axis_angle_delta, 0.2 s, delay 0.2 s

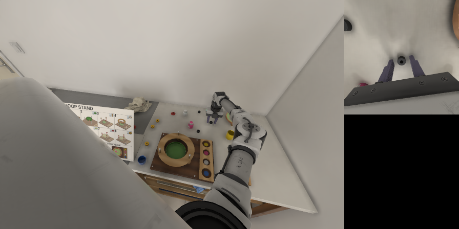R 896 183 17, 1 -1 -100, 44 -90 1, 42. Base. Camera 236 51 649, 58 45 -68, 61 -79 0

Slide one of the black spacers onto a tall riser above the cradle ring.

position: 0.0 0.0 0.0; gripper: 0.4
base: 0.0 0.0 0.0
